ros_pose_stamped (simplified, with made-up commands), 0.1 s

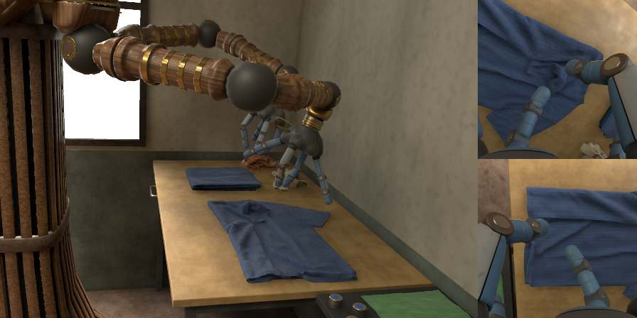R 634 -241 1078, -38 1 -93, 66 71 -26, 35, tips 0 -28 179, 146 0 157, 0 27 179, -146 0 157. L 636 99 1099, -38 1 -93, -89 26 37, 36, tips 0 28 179, 144 0 160, 0 -28 179, -146 0 158. Base. Camera 177 -1440 1484, 25 93 -26, 97 -24 7
right_pose: {position: {x: 0.6341, y: -0.2411, z: 1.0783}, orientation: {x: -0.377, y: -0.906, z: 0.070, w: 0.179}}
right_gripper: {position: 0.0351}
right_thumb: {thumb_x: 0.0000, thumb_y: -0.0276, thumb_z: 0.1786}
right_index: {index_x: 0.1458, index_y: 0.0000, index_z: 0.1570}
right_middle: {middle_x: 0.0003, middle_y: 0.0271, middle_z: 0.1789}
right_ring: {ring_x: -0.1462, ring_y: 0.0000, ring_z: 0.1574}
left_pose: {position: {x: 0.6363, y: 0.0991, z: 1.0989}, orientation: {x: 0.596, y: -0.780, z: -0.119, w: 0.151}}
left_gripper: {position: 0.0356}
left_thumb: {thumb_x: 0.0000, thumb_y: 0.0276, thumb_z: 0.1791}
left_index: {index_x: 0.1438, index_y: 0.0000, index_z: 0.1596}
left_middle: {middle_x: 0.0002, middle_y: -0.0276, middle_z: 0.1791}
left_ring: {ring_x: -0.1461, ring_y: 0.0000, ring_z: 0.1575}
base: {forward: 0.0000, left: 0.0000, turn_left: 0.000}

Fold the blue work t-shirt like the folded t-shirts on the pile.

right_pose: {position: {x: 0.6327, y: -0.2411, z: 1.0789}, orientation: {x: -0.377, y: -0.906, z: 0.070, w: 0.179}}
right_gripper: {position: 0.0348}
right_thumb: {thumb_x: 0.0000, thumb_y: -0.0277, thumb_z: 0.1784}
right_index: {index_x: 0.1455, index_y: 0.0000, index_z: 0.1577}
right_middle: {middle_x: 0.0003, middle_y: 0.0269, middle_z: 0.1789}
right_ring: {ring_x: -0.1467, ring_y: 0.0000, ring_z: 0.1570}
left_pose: {position: {x: 0.6349, y: 0.0992, z: 1.0996}, orientation: {x: 0.595, y: -0.780, z: -0.119, w: 0.151}}
left_thumb: {thumb_x: 0.0000, thumb_y: 0.0279, thumb_z: 0.1787}
left_index: {index_x: 0.1467, index_y: 0.0000, index_z: 0.1570}
left_middle: {middle_x: 0.0002, middle_y: -0.0280, middle_z: 0.1787}
left_ring: {ring_x: -0.1456, ring_y: 0.0000, ring_z: 0.1571}
base: {forward: 0.0047, left: 0.0000, turn_left: 0.000}
